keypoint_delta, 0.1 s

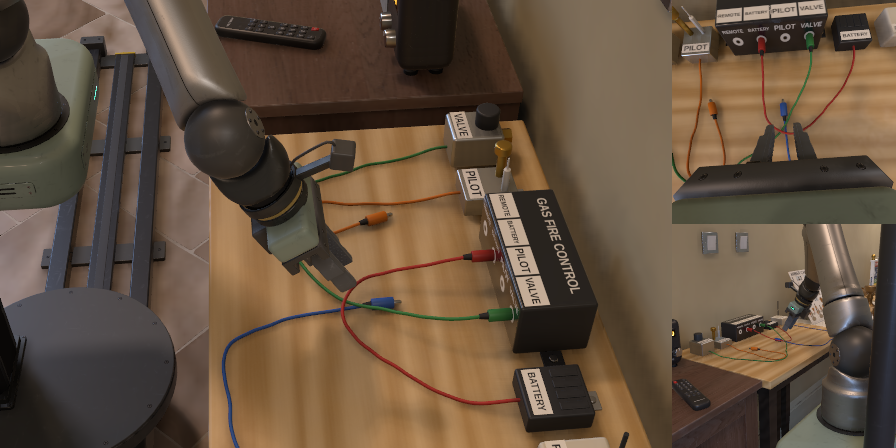R 6 768 750, 51 86 6, 11 0 -99, 26. Base. Camera 838, 0 68 73, 100 0 0

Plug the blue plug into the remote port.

R508502500501500496500500505
